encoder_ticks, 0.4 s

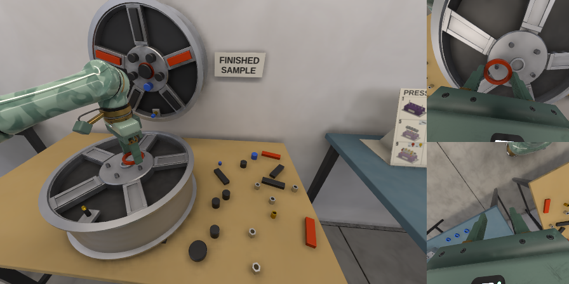R joints 115 84 -76 116 162 -147 94, 390 -421 282, 1 0 -100, 0 100 0, 50. L joints 111 74 -86 109 142 -127 61, 456 393 224, 0 -1 -100, 33 94 -1, 58. Torso joints 235. Base. Head 21 34. Camera 193 33 527, 77 30 -56, 37 -93 0
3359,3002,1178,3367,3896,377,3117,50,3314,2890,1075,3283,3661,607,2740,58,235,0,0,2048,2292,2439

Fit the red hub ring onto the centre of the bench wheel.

3359,3002,1177,3367,3896,377,3117,50,3268,2927,1090,3213,3608,626,2611,48,235,0,0,2048,2293,2440
